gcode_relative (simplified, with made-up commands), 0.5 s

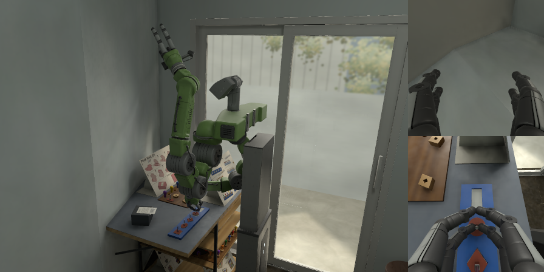R 327 -201 65, 0 -56 -83, -100 1 0, 0, tips 18 -6 146, 18 7 146, -18 10 147, -18 -8 147. L 262 287 1102, 66 -31 68, 26 -76 -60, 126, tips 18 74 147, 18 -74 147, -18 -74 147, -18 74 147. Base. Camera -486 1486 1099, 40 -87 -28, -91 -42 2

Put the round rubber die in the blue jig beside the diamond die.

T1 G91 G1 X-0.4 Y-0.2 Z-7.0
T1 M100 (thumb) 0.0 -2.2 0.4
T1 M100 (index) 0.0 2.6 0.4
T1 M100 (middle) 0.0 1.6 0.2
T1 M100 (ring) 0.0 -2.0 1.1
